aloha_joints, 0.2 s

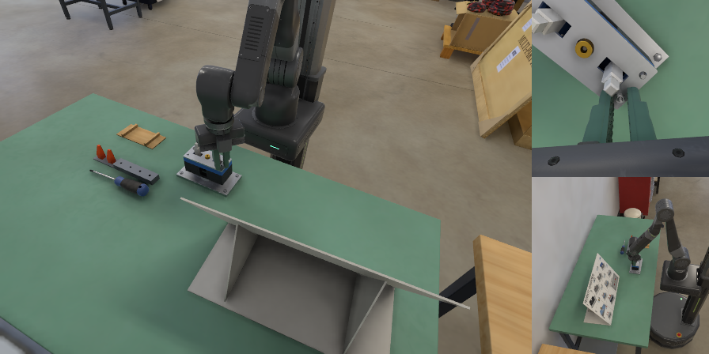R joints -12 29 115 0 36 -39, 401 3 91, 0 0 -100, -77 64 0, 13. Torso joints 506. Base. Camera 852 330 612, -64 -28 -71, -46 88 7
[-0.201, 0.507, 2.014, -0.001, 0.620, -0.680, 0.12, 0.506, 0.000, 0.000, 0.000]

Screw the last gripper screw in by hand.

[-0.201, 0.507, 2.016, -0.004, 0.615, -1.167, 0.12, 0.506, 0.000, 0.000, 0.000]
